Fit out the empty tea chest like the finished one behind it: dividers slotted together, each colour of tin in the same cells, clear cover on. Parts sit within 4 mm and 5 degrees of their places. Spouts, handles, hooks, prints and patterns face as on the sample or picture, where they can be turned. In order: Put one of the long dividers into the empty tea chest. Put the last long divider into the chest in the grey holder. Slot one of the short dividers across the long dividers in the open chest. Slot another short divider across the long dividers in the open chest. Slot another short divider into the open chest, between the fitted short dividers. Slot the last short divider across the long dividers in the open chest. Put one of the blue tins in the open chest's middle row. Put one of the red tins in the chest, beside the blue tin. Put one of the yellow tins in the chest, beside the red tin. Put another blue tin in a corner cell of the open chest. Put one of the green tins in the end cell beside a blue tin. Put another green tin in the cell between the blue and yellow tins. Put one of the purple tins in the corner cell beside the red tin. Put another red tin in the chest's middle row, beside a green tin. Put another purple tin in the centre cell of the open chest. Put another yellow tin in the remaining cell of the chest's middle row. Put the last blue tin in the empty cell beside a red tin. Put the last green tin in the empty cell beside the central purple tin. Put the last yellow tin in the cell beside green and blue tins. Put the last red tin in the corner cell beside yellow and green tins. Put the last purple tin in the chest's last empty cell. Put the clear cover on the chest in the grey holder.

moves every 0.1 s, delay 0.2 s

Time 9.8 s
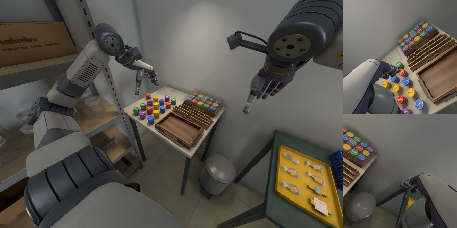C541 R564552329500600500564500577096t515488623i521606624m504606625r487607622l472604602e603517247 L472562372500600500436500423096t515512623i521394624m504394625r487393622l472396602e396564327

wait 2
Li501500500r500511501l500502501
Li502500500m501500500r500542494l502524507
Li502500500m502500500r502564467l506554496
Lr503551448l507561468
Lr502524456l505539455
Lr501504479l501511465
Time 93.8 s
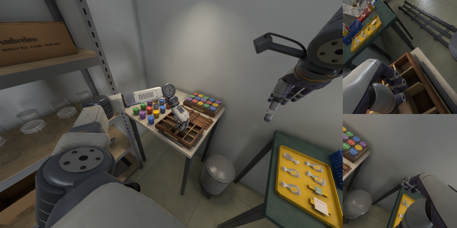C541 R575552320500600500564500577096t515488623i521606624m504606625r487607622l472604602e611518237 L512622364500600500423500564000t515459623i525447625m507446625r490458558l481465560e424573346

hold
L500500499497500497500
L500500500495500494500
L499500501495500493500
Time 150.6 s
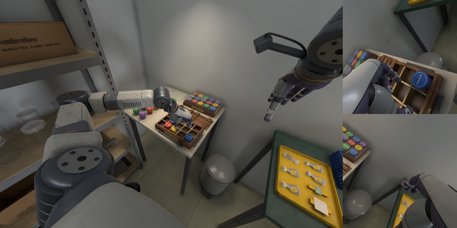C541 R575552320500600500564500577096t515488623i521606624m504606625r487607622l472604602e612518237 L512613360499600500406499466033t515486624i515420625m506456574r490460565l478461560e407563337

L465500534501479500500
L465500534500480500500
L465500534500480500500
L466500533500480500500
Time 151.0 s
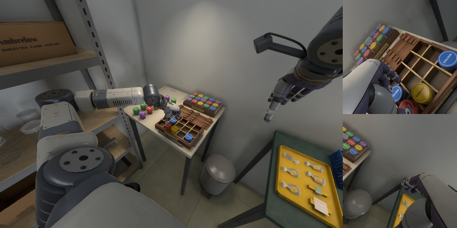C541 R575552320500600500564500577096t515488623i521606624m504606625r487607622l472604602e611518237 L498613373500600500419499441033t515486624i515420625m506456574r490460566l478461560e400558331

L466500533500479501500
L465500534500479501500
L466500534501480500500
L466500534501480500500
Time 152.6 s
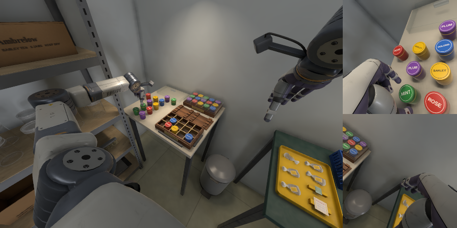C541 R575552320500600500564500577096t515488623i521606624m504606625r487607622l472604602e611518237 L448616423500600499510499400033t515486624i515420625m506456574r490460566l478461560e401559332

L500500499500500500500
hold
hold
L500500501500495500500
L500500501500490500500
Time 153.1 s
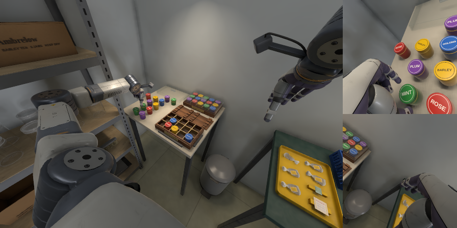C541 R575552320500600500564500577096t515488623i521606624m504606625r487607622l472604602e611518237 L447618423500600500511500401033t515486624i515420625m506456574r490460566l478461560e401559332

L501501501500485500500
L501501501500481500500e509503509
L501502501500480500500
L500501502500480500500
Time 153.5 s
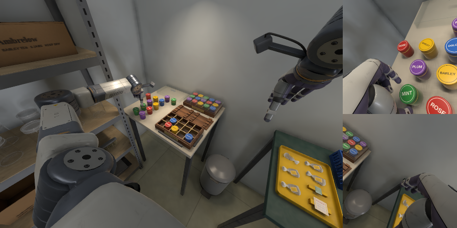C541 R575552320500600500564500577096t515488623i521606624m504606625r487607622l472604602e611518237 L447618424500600500526500403033t515486624i515420625m506456574r490460566l478461560e403561334

L500502501500480501500
L500503501500481501500
L500511501500487500500
L499518501500493500500
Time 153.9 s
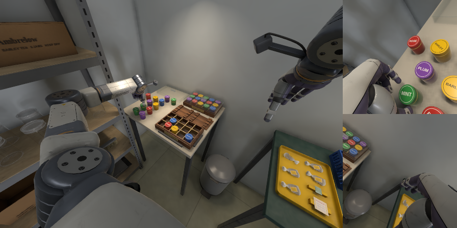C541 R575552320500600500564500577096t515488623i521606624m504606625r487607622l472604602e612518237 L447619424500600500551500414033t515486624i515420625m506456574r490460566l478461560e408563338

L499516500
hold
hold
hold
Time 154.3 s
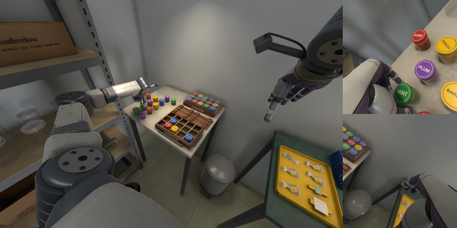C541 R575552320500600500564500577096t515488623i521606624m504606625r487607622l472604602e611518237 L447624424500600500559500419033t515486624i515420625m506456574r490460566l478461560e410565339

hold
Lt500495500i500505500
hold
Lt500495500i500505500
Lt500496500i500505500
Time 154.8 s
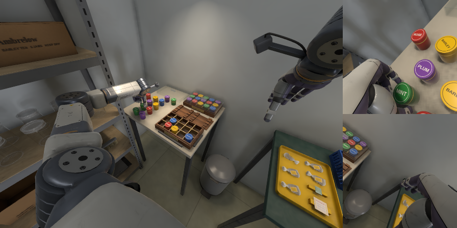C541 R575552320500600500564500577096t515488623i521606624m504606625r487607622l472604602e611518237 L447624424500600500559500419028t515483624i515424625m506456574r490460566l478461560e410565339

Lt500496500i500505500
Li500502500
Li500503499
Lt501493499i501508499m500500498r500499498l501500498
L500498500t501489498i502512498m500500497r500500497
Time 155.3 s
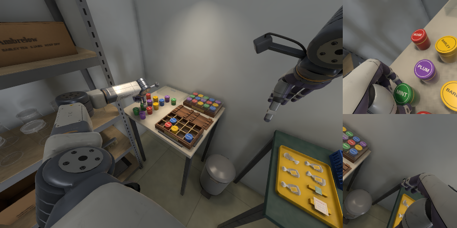C541 R575552320500600500564500577096t515488623i521606624m504606625r487607622l472604602e611518237 L447624424500600500559500419024t515480624i515427626m507456574r490460566l478461560e410565339

L500487500m500500497l501499497
L501473500t501488498i501512498m500500497r500500497
L503460498m500500497r500500497l501500497
L507455494500502500500m500500497r500500497l500500498
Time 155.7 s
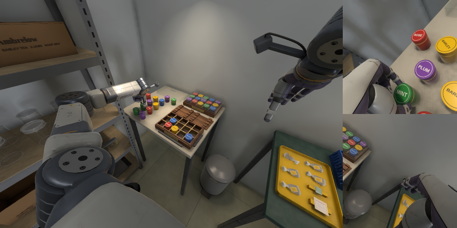C541 R575552320500600500564500577096t515488623i521606624m504606625r487607622l472604602e611518237 L447621424500600500559500419023t515479624i516428625m507456571r490460563l479460557e409564338

L519465484500506500500t501488498m500500497r500500497l500500498
L532481474500511500500m500500497r500499497l500500498
L541495468499513500500
L544500466499514500500m500500497r500499498l500499498
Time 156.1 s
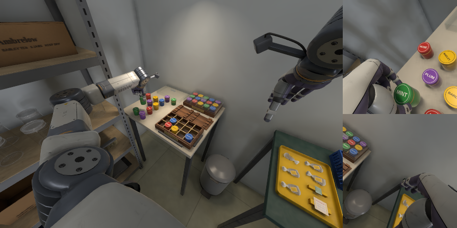C541 R575552320500600500564500577096t515488623i521606624m504606625r487607622l472604602e612518237 L452606420500600500555500416023t515480624i515428626m507456567r490460560l479460554e408561338

L544502466499514500500
L544501465500514500500e505499504
L543501466500514500500m500499499r500499498l500499499
L543501466500514500500
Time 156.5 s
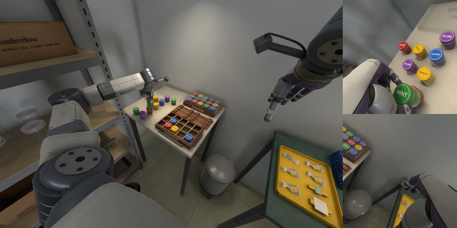C541 R575552320500600500564500577096t515488623i521606624m504606625r487607622l472604602e611518237 L469606407500600500538500407023t515480624i515428626m507456564r490459558l478459552e408562338

L543502466499514500500
L540502468499513499500
L531506476499510499500
L520509484500507500500
